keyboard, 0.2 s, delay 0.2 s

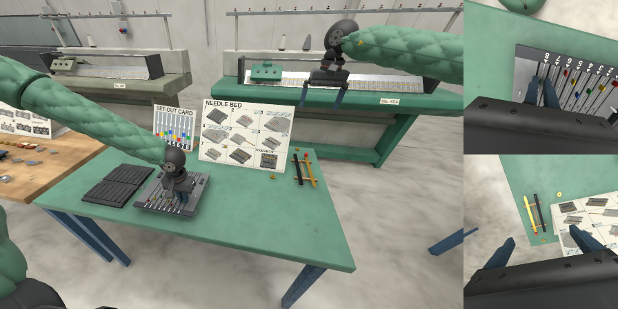R 330 220 601, 0 100 0, -98 0 20, 110. L -194 535 407, 0 100 -1, -98 0 21, 12. Base. Head 12 37. Camera 589, 0 60 80, 100 0 0

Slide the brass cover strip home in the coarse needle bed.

R> d5 f15 w7 e1 x40 L> a1 r14
